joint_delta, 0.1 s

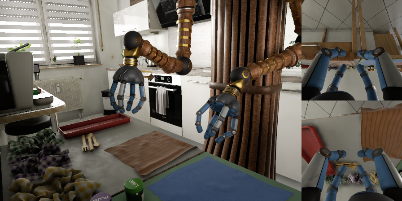R joints -29 3 15 112 -4 -102 -27, 593 -119 883, 21 0 -98, 75 64 17, 55, tips 0 -37 179, 38 0 179, 0 38 179, -38 0 179. L joints -8 -44 -10 121 -28 -36 -16, 386 157 788, 70 0 -71, -50 71 -49, 56, tips 0 38 179, 38 0 179, 0 -38 179, -37 0 179. Torso joints 493. Base. Camera 1007 630 1100, -58 -79 -22, -80 60 -5

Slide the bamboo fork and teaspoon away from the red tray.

R517544510452497486487501t500500500i500500500m500500500r500500500 L500500500500500501500501t500500500i500500500m499500500r500500500 B500500500
